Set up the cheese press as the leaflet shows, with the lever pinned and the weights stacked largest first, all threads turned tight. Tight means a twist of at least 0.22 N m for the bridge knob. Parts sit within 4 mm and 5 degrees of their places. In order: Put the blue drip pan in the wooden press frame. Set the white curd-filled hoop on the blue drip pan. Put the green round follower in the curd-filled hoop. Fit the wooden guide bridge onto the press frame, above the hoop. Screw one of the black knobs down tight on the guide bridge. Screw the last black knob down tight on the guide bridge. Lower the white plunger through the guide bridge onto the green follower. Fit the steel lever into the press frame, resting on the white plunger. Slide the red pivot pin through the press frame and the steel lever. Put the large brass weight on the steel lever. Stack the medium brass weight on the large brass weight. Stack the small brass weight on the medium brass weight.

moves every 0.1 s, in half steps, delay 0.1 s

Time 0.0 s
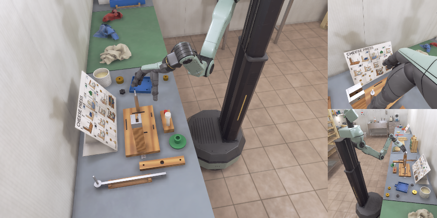C549 R472686443469588466426500567115t519487648i527625649m505626650r484626645e546697498

hold
Rt500498500i500503499m500501500
Rt500490496i500512494m500507496r500503498
Rt499481490i500519489m500517489r500512493
Rt500476484i500523483m500524482r500522485
Rt501480484i500519482m500522482r500523483
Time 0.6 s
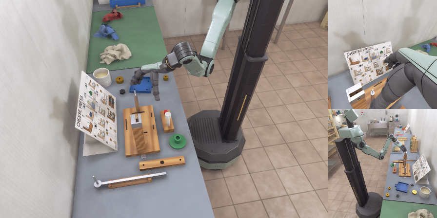C549 R472686443469588466426500567115t519468638i527643639m505643639r484639638e546697498

Rt499488489m500512489r500513488
Rt497495495i500505494m500505495r500507493
Rt499498497m500502498r500505495
Rt501499498
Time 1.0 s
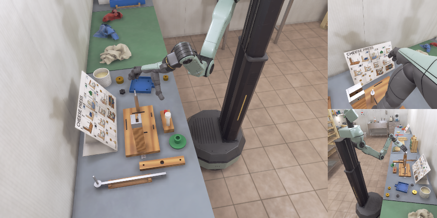C549 R472686443469588466426500567115t517456627i527655626m505655627r484654624e546697498

R500506500t502500499
R500518500e500518500
R500534500e500536500
R500548500e501546502
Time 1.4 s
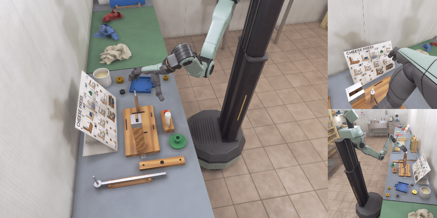C549 R472690443469588466426500567115t520456626i527655626m505656627r484656622e546701499

R500550500e503546503
R500546500e501544502
R501542502e500542500
R501534502e499538498
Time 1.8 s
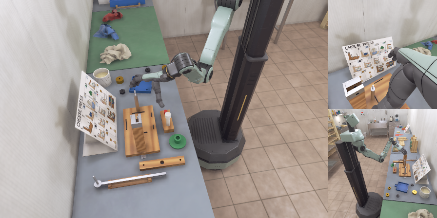C549 R472702443469588466426500567115t520456626i527655626m505656627r484656622e547711499

R500520500e496528495
hold
hold
hold
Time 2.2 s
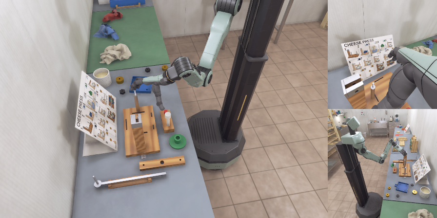C549 R472703442469588465426500567115t520456626i527655626m505656627r484656622e546714498

hold
hold
R497508518502496499500t500504503i500497504m500496504r500496504
R490516539506492498500t500506504i500495505m500495505r500495505
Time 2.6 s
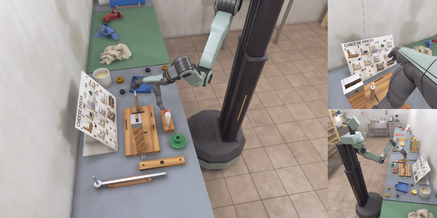C549 R472704444469589466425500566115t520457626i527654627m505655628r484655623e546715499

R485526564509488495500t500505504i500494505m500495505r500495505
R481534585509486495500t500501501i500498501m500499500r500496503
R480538596510484497500t500504502i500496502m500498500r500498502
R478540597512484496500t500501500i500499501m500498501
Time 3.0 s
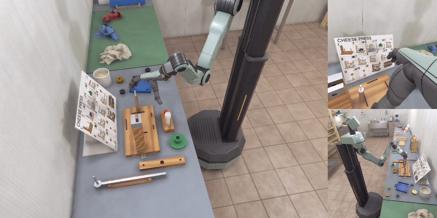C549 R468711461475592469419498558115t520462630i527649632m505651631r484650629e545723512

R480540596512486496500i500501500m500501500
R480540593512486496500t500505504i500498502m500499501
R480540593512484496500t500511507i500493503m500497501
R479542594512484496500t500512507i500492504m500495502
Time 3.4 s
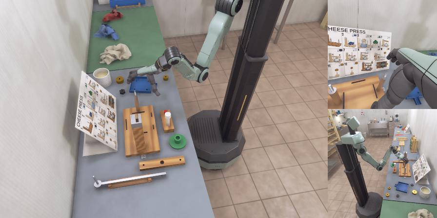C549 R463721485483595475411496546115t520471635i527644635m505648633r484650629e546730526

R479542594512484496500t500496498i500502499m500502500
R480544593512484496500t500491496i500506498m500502501
R482546592512486496500t500491496
R480546590512486496500i500502499
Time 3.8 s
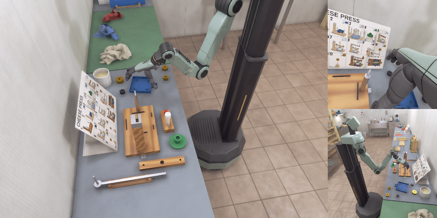C549 R460730503489598481407496535115t519465633i527648633m505649634r484650629e549735540

R479548589512484496500
R479552589512484496500
R481554588512486496500
R482556586512486496500
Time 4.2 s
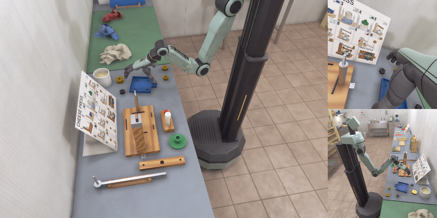C549 R455741523495599489403497523115t519463632i527648633m505649634r484650629e553738550

R483562581512486496500
R483570575510486497500
R486578565510486497500
R490580554509488498500
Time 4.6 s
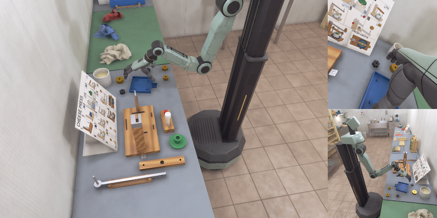C549 R452759541500600497400500510115t519463632i527648633m505649634r484650629e557740556

R495568532507492499500
R497550513506496501500
R498526501
R499508498
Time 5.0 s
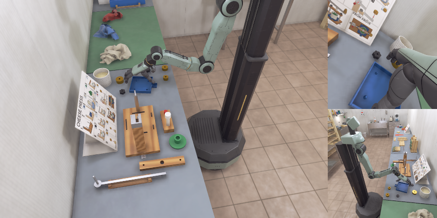C549 R451768544500600500400500507115t519463632i527648633m505649634r484650629e561741558

hold
hold
R503514500
R504528499
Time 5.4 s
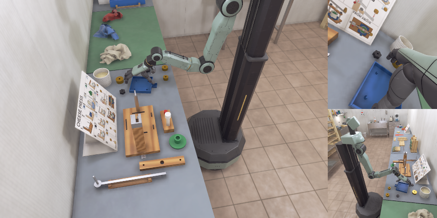C549 R451769544500600500400500507115t519463632i527648633m505649634r484650629e562741558

R504538499
R503538500
R501530502
R498518501
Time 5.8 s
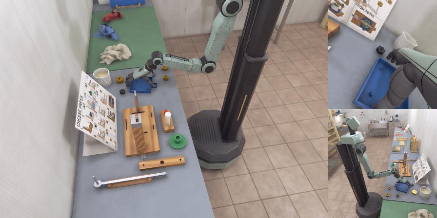C549 R452777545500600500400500507115t519463632i527648633m505649634r484650629e565741558

hold
R500502500
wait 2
Rt500503503i500496503m500496503r500496503
Rt500505504i500494504m500494504r500495504
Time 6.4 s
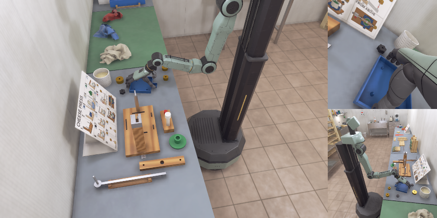C549 R452778545500600500400500507115t519463633i527648633m505649634r484649629e565742558

Ri500495504m500494504r500495504
Ri500496504m500495504r500495504
Ri500496503m500496504r500495504
Rt500496497i500495504m500496504r500495504
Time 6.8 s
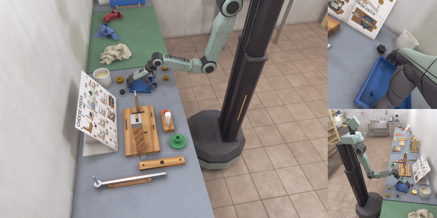C549 R452778545500600500400500507115t519468636i527642639m505641640r484642636e565742558

Ri500499500m500495504r500495504
Ri500501499m500494504r500495503
Rm500494503r500495503
Ri500501500m500499500
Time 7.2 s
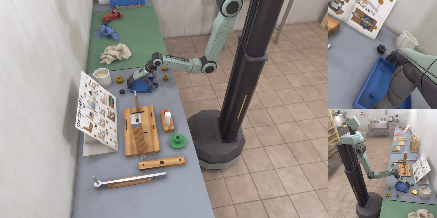C549 R451778545500600500400500507115t519464633i527641639m505636645r484636639e565742558

Rt500506504i500496502m500498500
Rt500512507i500492503m500497500
Rt500514507i500490504m500494501r500497501
Rm500493501r500495502
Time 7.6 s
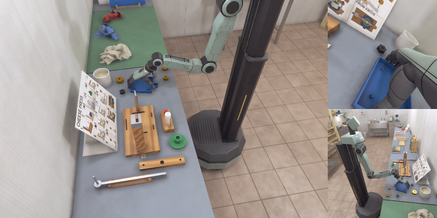C549 R452778545500600500400500507115t521470638i527637641m505636644r484636640e565742558

R500492500t497506502m500490502r500493502
R500480500t495505501i500492503m501490502r501493502
R500468500t494504501i500491503
R500464500t493503500
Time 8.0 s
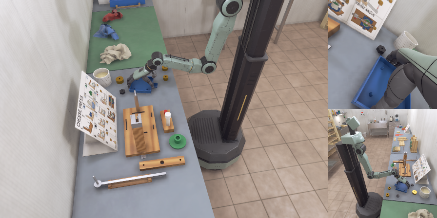C549 R452775545500600500400500507115t523473639i527638640m505637644r484637640e564741558

R500470500
R500486500t493502500m501489502
R500496500
R500500500502500499500
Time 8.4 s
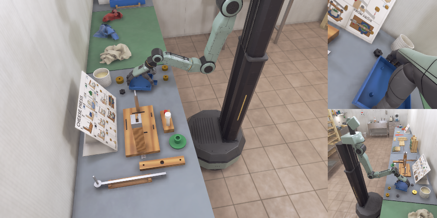C549 R452770544500600500400500507115t521472639i527638640m505637644r484637640e563741558

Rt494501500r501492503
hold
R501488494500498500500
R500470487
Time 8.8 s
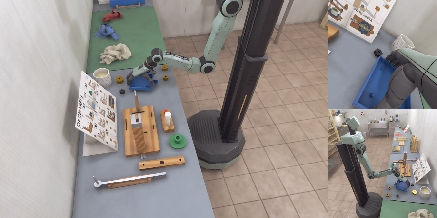C549 R452770544500600500400500507115t519471638i527637641m505636644r484636640e562741558

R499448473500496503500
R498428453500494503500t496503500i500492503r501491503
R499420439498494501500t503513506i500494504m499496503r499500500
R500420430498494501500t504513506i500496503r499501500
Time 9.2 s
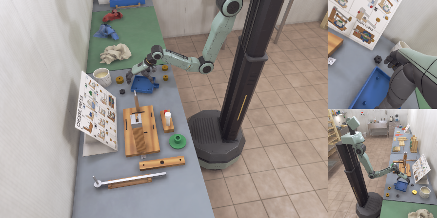C549 R451757537498600500400498504115t515474639i527629643m506627646r485628643e557740555

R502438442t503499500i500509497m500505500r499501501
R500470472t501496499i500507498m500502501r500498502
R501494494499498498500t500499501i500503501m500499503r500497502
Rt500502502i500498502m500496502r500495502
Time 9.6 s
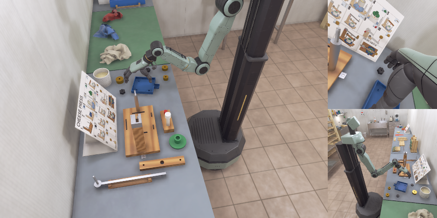C549 R452747527498600499400498501115t519478642i527634643m505629648r484629644e552738552

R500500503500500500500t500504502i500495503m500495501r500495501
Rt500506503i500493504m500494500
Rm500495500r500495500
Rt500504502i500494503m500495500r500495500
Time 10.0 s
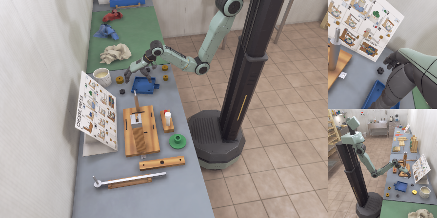C549 R452747527498600499400498501115t519484646i527628648m505622650r484623645e552738552

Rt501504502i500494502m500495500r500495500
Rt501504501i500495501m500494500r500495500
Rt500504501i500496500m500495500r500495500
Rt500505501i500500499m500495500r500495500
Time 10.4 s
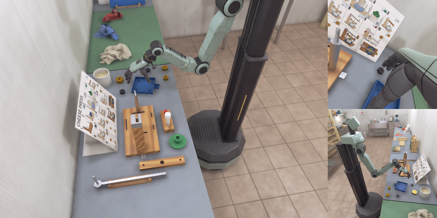C549 R452747527498600499400498501109t520488648i527618651m505615650r484616645e552738552

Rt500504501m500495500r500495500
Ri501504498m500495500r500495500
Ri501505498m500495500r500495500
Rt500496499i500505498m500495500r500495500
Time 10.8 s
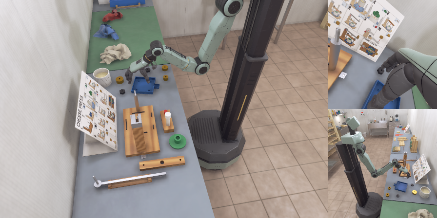C549 R452747527498600499400498501098t520494649i527614652m505609650r484610645e552738552

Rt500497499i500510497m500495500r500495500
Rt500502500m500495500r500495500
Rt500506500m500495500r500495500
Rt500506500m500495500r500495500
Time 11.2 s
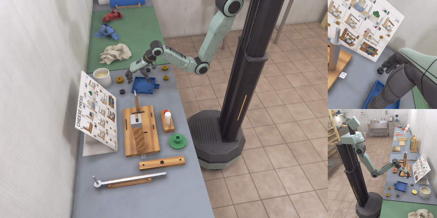C549 R452747527498600499400498501096t520495649i527618651m505602650r484602645e552738552

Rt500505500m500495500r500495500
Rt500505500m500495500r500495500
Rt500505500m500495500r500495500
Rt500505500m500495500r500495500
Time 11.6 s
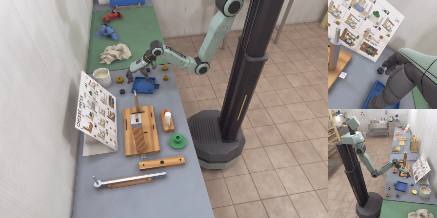C549 R452747527498600499400498501087t520501649i527619651m506596650r484597645e552738552

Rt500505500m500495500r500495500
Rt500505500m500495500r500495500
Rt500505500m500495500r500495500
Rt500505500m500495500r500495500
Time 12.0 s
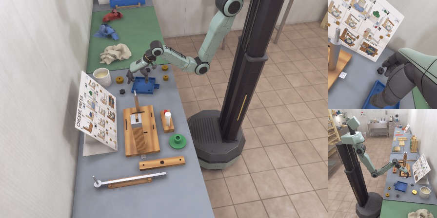C549 R452747527498600499400498501078t520507649i527619651m506589650r484590645e552738552

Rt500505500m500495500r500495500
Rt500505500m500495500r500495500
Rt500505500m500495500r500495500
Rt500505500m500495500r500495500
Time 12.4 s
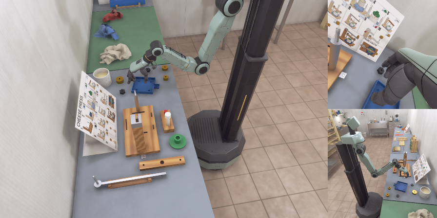C549 R452747527498600499400498501069t520513649i527619651m506583650r484584645e552738552

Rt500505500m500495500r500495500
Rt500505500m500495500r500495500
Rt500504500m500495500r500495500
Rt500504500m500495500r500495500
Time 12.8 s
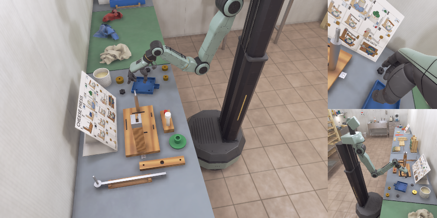C549 R452747527498600499400498501058t520520649i527619651m506576650r484576645e552738552

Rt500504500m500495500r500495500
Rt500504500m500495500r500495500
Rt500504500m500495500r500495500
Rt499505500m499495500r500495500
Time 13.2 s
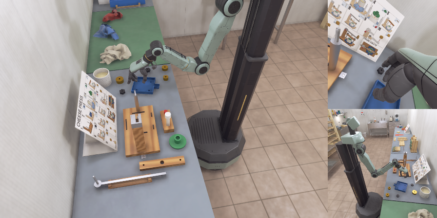C549 R452747527498600499400498501051t520524649i527619651m506570650r484571645e552738552

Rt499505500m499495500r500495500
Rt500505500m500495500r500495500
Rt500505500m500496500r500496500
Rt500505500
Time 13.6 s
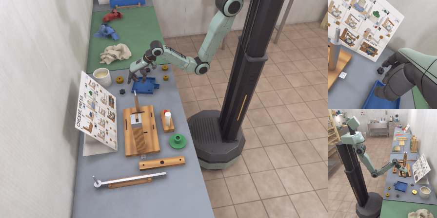C549 R452747527498600499400498501042t519530649i527619651m505564650r484564645e552738552

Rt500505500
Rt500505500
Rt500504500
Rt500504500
